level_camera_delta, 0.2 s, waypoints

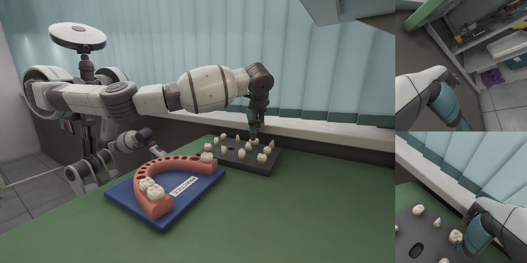R 228 247 729, 0 100 0, 48 0 88, 24, tips 21 27 153, 22 89 155, 9 54 93. L -245 578 1033, 0 100 0, -94 0 34, 119, tips 21 14 152, 30 -130 154, 6 -130 154. Base. Camera 1423, -1 30 95, 100 4 0

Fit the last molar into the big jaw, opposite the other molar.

R500520500500500500501t500500500i500500500m500500500 L500500500i500500500m500500500 B500500500
